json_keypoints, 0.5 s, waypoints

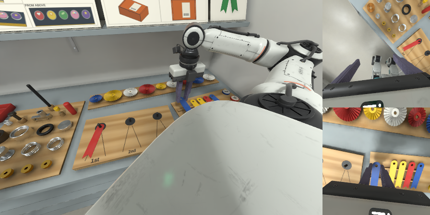R 285 -432 71, 0 -1 -100, -56 -83 1, 29. L 382 198 247, 0 0 -100, 30 -95 0, 128. Base. Head -52 46. Camera 120 -63 413, 43 -55 -72, -78 -62 0
{"right": {"points": [284.5, -430.7, 190.7, 298.4, -411.0, 70.5, 270.8, -452.1, 70.8]}, "left": {"points": [381.9, 198.5, 367.4, 404.0, 127.5, 247.6, 359.2, 268.6, 247.2]}, "base": [0.0, 0.0, 0.000], "head": [-0.902, 0.801]}

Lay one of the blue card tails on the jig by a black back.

{"right": {"points": [376.1, -261.1, 193.9, 392.6, -246.1, 73.9, 360.1, -276.5, 73.9]}, "left": {"points": [382.1, 198.6, 367.3, 404.2, 127.5, 247.6, 359.4, 268.6, 247.1]}, "base": [-0.1, 0.0, 0.000], "head": [-0.901, 0.800]}
